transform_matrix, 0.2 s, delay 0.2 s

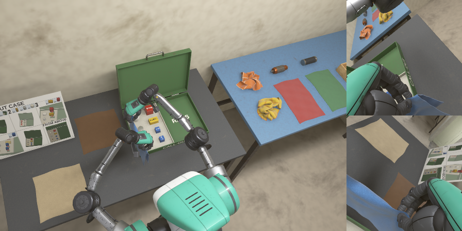R 639 -80 216, 0 0 -100, 12 99 0, 0, tips 16 48 121, 21 61 124, 4 62 124, -12 59 122, -27 61 109. L 454 -48 219, 0 -1 -100, 10 99 -1, 0, tips 16 -45 121, 21 -58 126, 5 -55 124, -12 -52 122, -27 -54 109. Base. Camera -130 351 1637, 40 -37 -83, -53 -84 12
right matrix: -0.993 0.119 -0.001 0.639 0.119 0.993 0.001 -0.080 0.001 0.000 -1.000 0.216; gripper: 0.000; thumb: 0.016 0.048 0.121; index: 0.021 0.061 0.124; middle: 0.004 0.062 0.124; ring: -0.012 0.059 0.122; little: -0.027 0.061 0.109
left matrix: -0.995 0.101 -0.004 0.454 0.101 0.995 -0.011 -0.048 0.003 -0.011 -1.000 0.219; gripper: 0.000; thumb: 0.016 -0.045 0.121; index: 0.021 -0.058 0.126; middle: 0.005 -0.055 0.124; ring: -0.012 -0.052 0.122; little: -0.027 -0.054 0.109
base: 0.000 0.000 0.000

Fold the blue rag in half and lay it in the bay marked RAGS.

right matrix: -0.993 0.119 -0.002 0.639 0.119 0.993 0.002 -0.081 0.002 0.002 -1.000 0.215; thumb: 0.017 0.053 0.118; index: 0.020 0.057 0.123; middle: 0.004 0.059 0.123
left matrix: -0.995 0.101 -0.004 0.454 0.102 0.995 -0.010 -0.050 0.003 -0.010 -1.000 0.219; thumb: 0.017 -0.053 0.118; index: 0.020 -0.047 0.122; middle: 0.005 -0.052 0.123
base: 0.031 -0.111 0.001
